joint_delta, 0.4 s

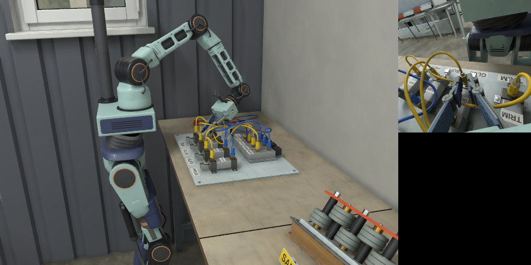R joints -31 61 -25 99 -1 80 158, 307 -30 933, -74 -47 -49, -51 86 -4, 13. Torso joints 437. Base. Camera -7 -1468 1454, 19 92 -33, 98 -21 -3

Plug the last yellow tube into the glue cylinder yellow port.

R502504500491500505499515 B500500500
